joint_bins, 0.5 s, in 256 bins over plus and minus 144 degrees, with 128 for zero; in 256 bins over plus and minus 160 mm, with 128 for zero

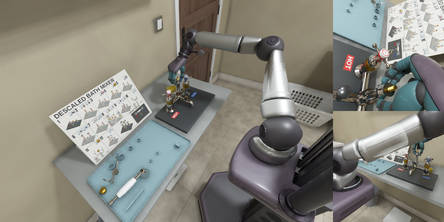R joints 59 64 81 69 -29 76 -71, 588 -110 995, 1 -1 -100, 26 96 -1, 27, tips 15 25 124, 24 67 126, 6 66 125, -10 40 66, -21 39 60. Torso joints 632. Base. Camera 121 470 1504, 50 -50 -71, -76 -65 -9

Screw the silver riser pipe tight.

128 128 128 128 128 127 129 21 129 145 123 127 120 125 128 122 125 128 128 126 128 128 126 128 128 128 128
